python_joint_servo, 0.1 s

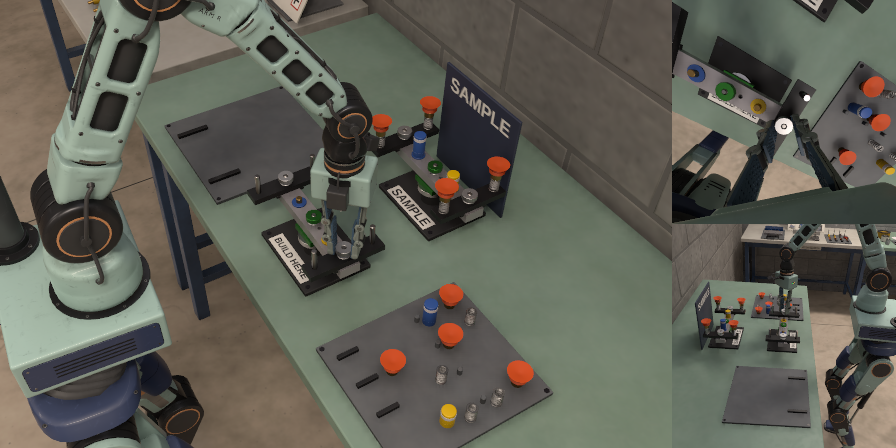R joints 0 21 -5 122 3 36 -57, 426 -32 972, 0 0 -100, 76 -65 0, 28. Torso joints 416. Base. Camera 32 -833 1935, 30 63 -72, 90 -43 0
arm.servo_j([0.008, 0.372, -0.084, 2.136, 0.054, 0.636, -0.992])
arm.gripper.move(0.028)
torso.move(0.416)
base.move(0.000, 0.000, 0.000)

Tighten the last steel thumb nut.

arm.servo_j([-0.086, 0.376, -0.192, 2.136, 0.120, 0.639, -0.607])
arm.gripper.move(0.018)
